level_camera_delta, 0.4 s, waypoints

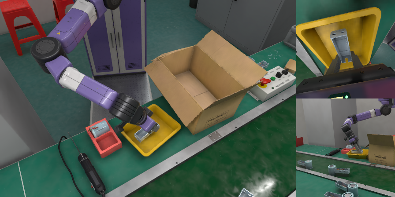R 19 746 504, 35 87 34, -69 -1 72, 35. Camera 802, 0 75 66, 100 0 0

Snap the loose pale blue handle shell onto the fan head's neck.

R498430500501500499480
